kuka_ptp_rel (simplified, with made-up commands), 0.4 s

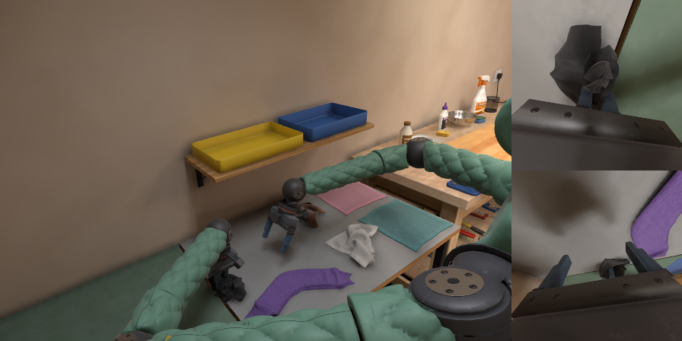R joints 81 29 -94 99 90 -56 -20, 760 87 79, 1 47 -88, -100 3 0, 100. L joints 71 55 -85 105 74 -86 52, 746 325 27, 0 7 -100, -3 100 7, 14. Torso joints 648. Camera -49 678 856, 75 -50 -43, -57 -82 -6

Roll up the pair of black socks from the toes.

L: PTP_REL {A1 -0.09, A2 0.46, A3 0.10, A4 -0.03, A5 0.04, A6 0.13, A7 -0.47}
L: GRIP(7.4)
